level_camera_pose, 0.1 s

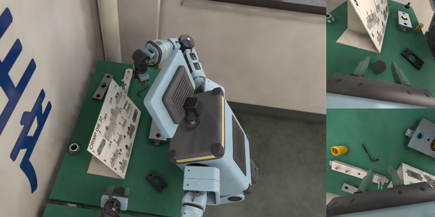R -49 1280 1089, 0 100 0, 45 0 -89, 43. L -120 1332 489, 11 61 78, 99 -2 -13, 60. Base. Camera 2260, 5 81 58, 100 -6 0
R488820522500600500545500411043 L470833372511561578599498487060 B500500500

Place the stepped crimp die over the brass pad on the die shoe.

L466830374510561578599498489060
